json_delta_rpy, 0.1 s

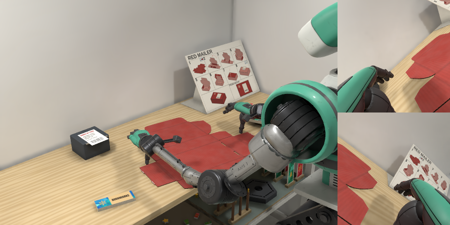R 616 -247 862, 50 -6 -86, 86 -8 51, 96, tips 15 -11 123, 21 106 124, 4 106 125, -13 107 122, -28 104 102. L 701 195 861, 46 -17 -87, -82 29 -49, 96, tips 15 12 123, 21 -106 124, 4 -106 125, -13 -107 122, -28 -104 102. Base. Camera -409 977 1644, 70 -58 -42, -65 -76 -3

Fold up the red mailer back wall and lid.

{"right": {"position": {"x": -1.7, "y": 3.5, "z": 0.3}, "rotation": {"roll": 0.0, "pitch": -0.2, "yaw": 2.3}}, "left": {"position": {"x": -15.6, "y": 5.2, "z": 0.1}, "rotation": {"roll": 0.1, "pitch": 0.0, "yaw": 2.2}}}
